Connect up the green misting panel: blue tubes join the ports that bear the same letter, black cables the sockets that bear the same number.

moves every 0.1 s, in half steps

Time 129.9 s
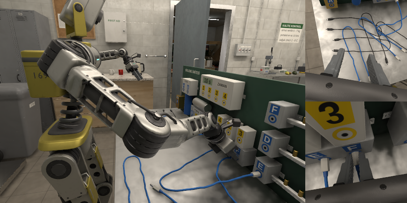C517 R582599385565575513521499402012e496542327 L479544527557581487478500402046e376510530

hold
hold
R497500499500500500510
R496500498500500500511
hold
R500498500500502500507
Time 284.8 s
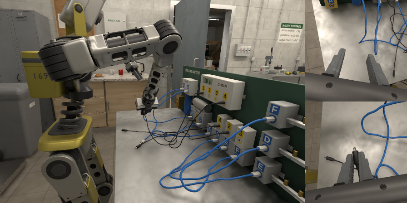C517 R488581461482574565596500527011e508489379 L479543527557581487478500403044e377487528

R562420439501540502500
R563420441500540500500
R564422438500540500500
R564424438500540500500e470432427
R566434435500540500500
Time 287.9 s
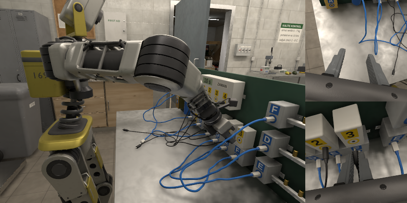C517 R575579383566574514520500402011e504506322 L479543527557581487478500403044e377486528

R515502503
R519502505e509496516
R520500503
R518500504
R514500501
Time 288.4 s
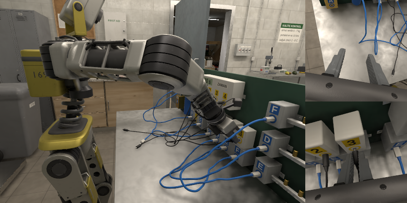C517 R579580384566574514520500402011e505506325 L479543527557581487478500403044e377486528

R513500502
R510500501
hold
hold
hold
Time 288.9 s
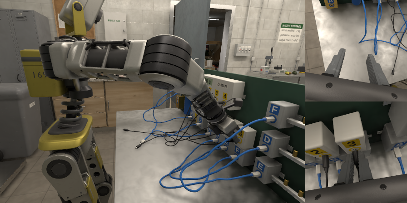C517 R580580384565575514520500402011e506506325 L479543527557581487478500403044e377486528

hold
R514498501
R518498504501500497500
R523496503501500495500
R527494503
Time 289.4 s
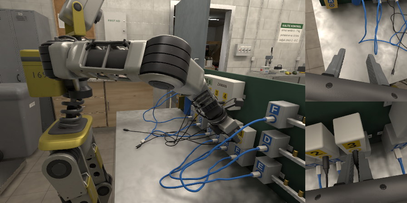C517 R581580384565574514520500402011e506506326 L479543527557581487478500403044e377486528

R530494504501500493500
R528492505
R528492505502502492500
hold
hold
hold
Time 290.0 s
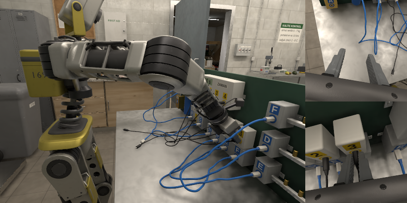C517 R581580384565574514520500402011e506506326 L478543527557581487478500403044e377486528

R520494503501500493500
R513496502500500496500
R505498501501500497500
R498500501500500500500
R496500500
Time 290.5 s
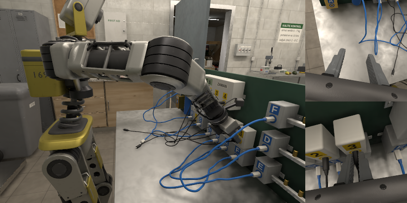C517 R581580384565574513520500402011e506506326 L479543527557581487478500403044e377486528

hold
hold
R500498500
hold
hold
hold
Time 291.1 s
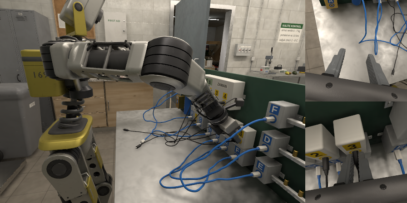C517 R581580384565574513521500402011e506506326 L479543527557581487478500403044e377486528

R497500499500500500510
R496500500500500500513
hold
R497498499500500500506
R494492497
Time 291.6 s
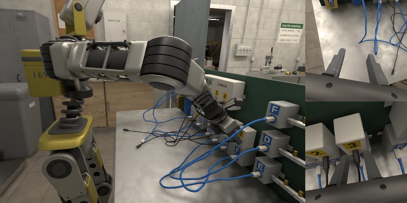C517 R580579384565575513521500402030e506506325 L479543527557581487478500403044e377486528

R486482496
R471470498499496498500
R459458500500490500500
R443454505500480500500
R432452514500468500500e463472452
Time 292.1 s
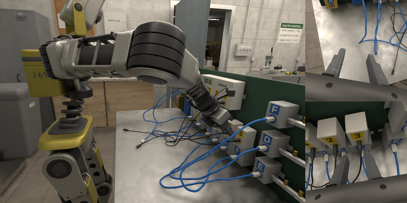C517 R569570385564574520531499405030e501502318 L479543527557581487478500403044e377486528

R421456522500454500500e459466452
R415456528501446502500
R410458533501442502500
R410466535501440502503e462494462
R411482546500440500500
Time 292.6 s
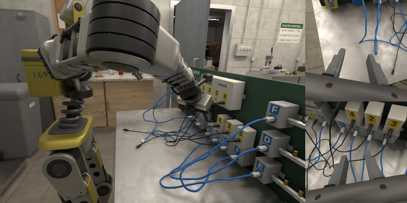C517 R546559392546574549573500432033e490496305 L479543527557581487478500403044e377486528

R413500557500440500500
R416520571500440500500
R418532579501440502503
R416540582499442503500
R417542581500442500500
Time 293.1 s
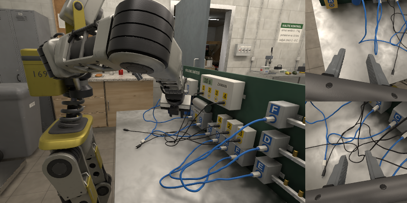C517 R524566412514575565598500479036e495497311 L479543527557581487478500403044e377485528

R417542580500440500500e550518564
R418540579500442500503
R418540579500442500500
R417542577502442499500
R416542575502442499500
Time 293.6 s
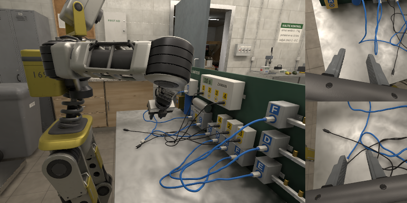C517 R501577432478574563595500533039e508506329 L479543527557581487478500403044e377486528

R418540574500442500503
R420540573500440500500
R420542573502440499500
R421542572502442499500
R422540570500444500503
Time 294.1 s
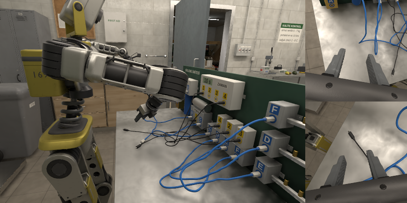C517 R479588452448574543564500577045e512522357 L479543527557581487478500403044e377486528

R428536564500448500500
R436532557500452500500
R453526543502464499500
R469516527502478499500
R488508511499490498500
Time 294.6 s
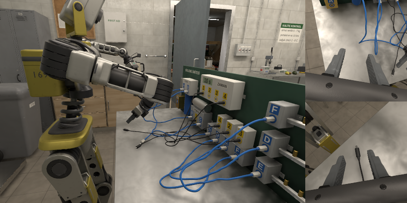C517 R466595463437574523535500594045e505531381 L479543527557581487478500403044e377486528

R498502504
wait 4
R502500499
hold
hold
R501500502
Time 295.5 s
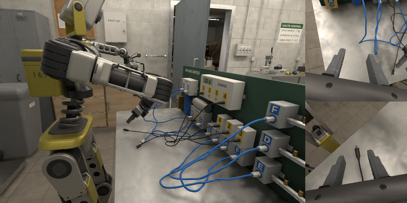C517 R466595463437574523534500594045e505531383 L479543527557581487478500403044e377486528

hold
R498502501500500500496
R494510501
R489520501500500500485
R482536505e490516510
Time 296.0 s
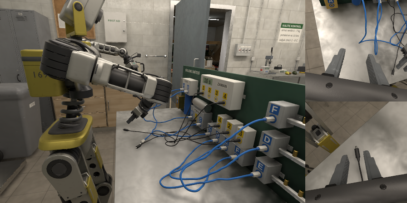C517 R465597464437575523534500594030e504532383 L479543527557581487478500403044e377486528

R477548508503502501494e486522515
R477548508e484526512
R481542506500502500500e483526510
R487534505
R490526503
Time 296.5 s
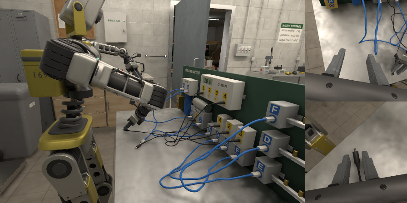C517 R460608466437574524536500593024e500538386 L479543527557581487478500403044e377486528

R494518501
R497512502
R500506500
hold
R500500500500500500476
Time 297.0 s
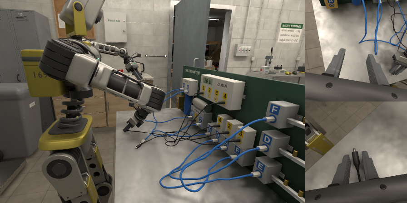C517 R459611466437574524536500593024e499540387 L479543527557581487478500403044e377486528

hold
hold
hold
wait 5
R498500501
hold
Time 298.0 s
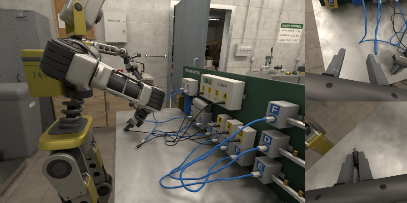C517 R459611466437574524536500593011e499540387 L479543527557581487478500403044e377486528

hold
hold
R502490499
R505478497
R513462495500504500500
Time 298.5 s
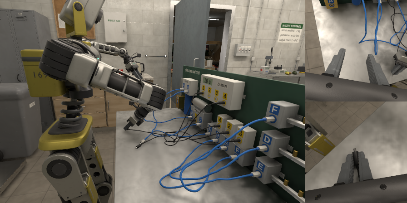C517 R460608466437574524536500593011e500539387 L479543527557581487478500403044e377486528

R520450491500510500500
R533440486500524500500
R546436480500536500500
R556436477501548502500
R563438473501556502500
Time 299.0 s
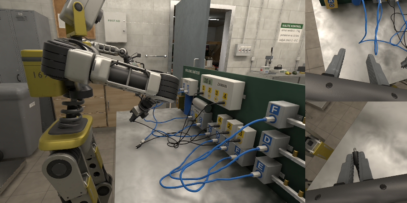C517 R471592461448574543563499578011e509527373 L479543527557581487478500403044e377486528

R567440471500560500500e527418427
R569440472500560500500e520400442
R568442473500560500500e512394456
R567444471498558501500e500386472
R559448471499552503500e493404476
